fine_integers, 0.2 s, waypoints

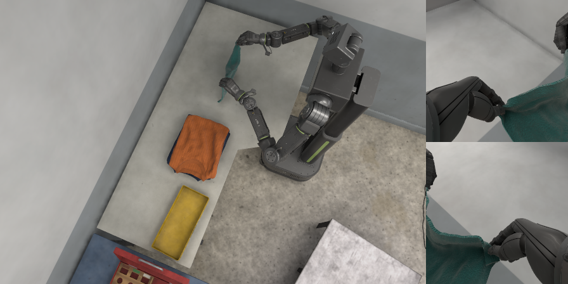R 558 -148 1114, 75 26 -62, 58 20 79, 0, tips 16 36 105, 20 47 107, 7 45 106, -10 38 102, -23 39 92. L 558 94 1116, 77 -31 -56, -51 21 -83, 0, tips 13 -33 104, 18 -42 106, 3 -40 106, -11 -39 102, -23 -40 92. Base. Camera 258 885 2825, 13 -25 -96, -93 -37 -3
55820,-14834,111376,14224,19850,9718,0,1594,3553,10472,1953,4683,10684,717,4505,10577,-1037,3824,10241,-2268,3933,9185,55793,9422,111635,-13323,19767,-10545,0,1258,-3347,10413,1825,-4230,10552,282,-3977,10567,-1081,-3854,10188,-2274,-4020,9189,0,0,0

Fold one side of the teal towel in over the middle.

59168,-14916,116720,13804,19158,10300,0,1904,7547,7769,1509,1937,9253,402,3319,9895,-1034,3807,10233,-2260,3930,9185,59320,9541,117045,-13303,19209,-10762,0,1931,-7237,7814,1490,-1781,9135,497,-2704,9791,-1080,-3909,10187,-2310,-4044,9188,9,30,1
